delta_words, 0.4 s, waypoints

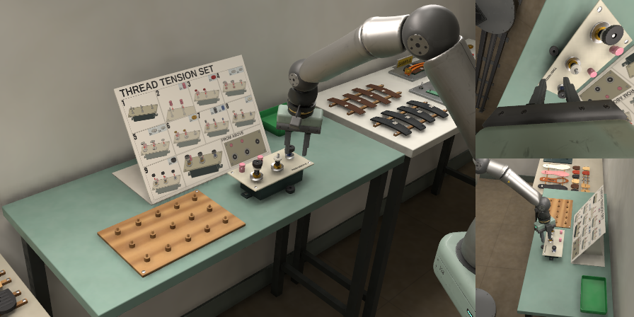R 183 724 1301, 1 99 15, -99 -1 15, 34. Base. Camera 1685, 2 50 86, 100 -4 0

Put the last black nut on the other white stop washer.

R right 6 near 32 tipaway 5 ccw 29 B500500500
